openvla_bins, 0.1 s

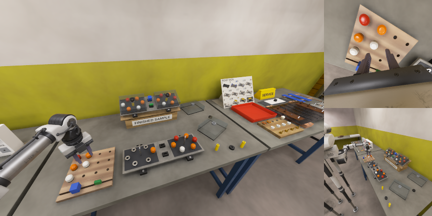R -385 245 540, 0 85 53, 55 -45 71, 42. Base. Camera 581, 0 -85 -53

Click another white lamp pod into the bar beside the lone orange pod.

125 130 129 128 128 128 98 128 128 128
